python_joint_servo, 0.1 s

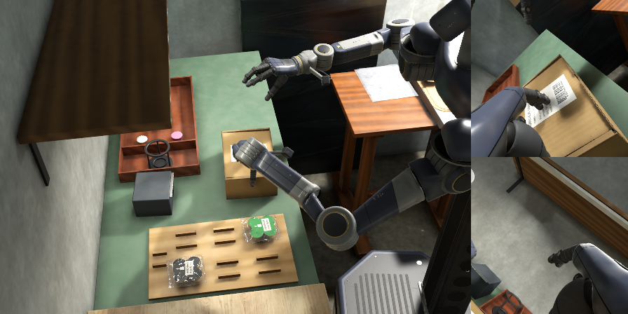R joints 86 74 -97 110 -24 3 91, 547 -240 243, 72 32 -61, 51 35 78, 96, tips 15 -12 123, 24 103 125, 7 106 126, -10 40 66, -22 39 59. L joints 15 67 -70 63 90 -61 -48, 566 -52 92, 7 -14 -99, -13 98 -15, 96, tips 15 12 123, 24 -106 124, 6 -107 125, -10 -40 66, -21 -39 60. Torso joints 542. Base. Camera 486 1127 1250, 8 -72 -69, -100 -6 -4
right.servo_j([1.504, 1.289, -1.687, 1.914, -0.425, 0.057, 1.594])
right.gripper.move(0.096)
right.move_thumb(0.015, -0.012, 0.123)
right.move_index(0.024, 0.103, 0.125)
right.move_middle(0.007, 0.106, 0.126)
right.move_ring(-0.010, 0.040, 0.066)
right.move_little(-0.022, 0.039, 0.059)
left.servo_j([0.270, 1.172, -1.217, 1.099, 1.571, -1.059, -0.833])
left.gripper.move(0.096)
left.move_thumb(0.015, 0.012, 0.123)
left.move_index(0.024, -0.106, 0.124)
left.move_middle(0.006, -0.107, 0.125)
left.move_ring(-0.010, -0.040, 0.066)
left.move_little(-0.021, -0.039, 0.060)
torso.move(0.542)
base.move(0.000, 0.000, 0.000)

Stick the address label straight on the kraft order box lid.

right.servo_j([1.503, 1.300, -1.655, 1.874, -0.412, 0.130, 1.602])
right.move_index(0.024, 0.105, 0.125)
right.move_middle(0.007, 0.106, 0.125)
right.move_little(-0.021, 0.039, 0.059)
left.servo_j([0.300, 1.173, -1.229, 1.193, 1.538, -1.069, -0.753])
left.move_middle(0.006, -0.106, 0.125)
left.move_ring(-0.010, -0.040, 0.067)
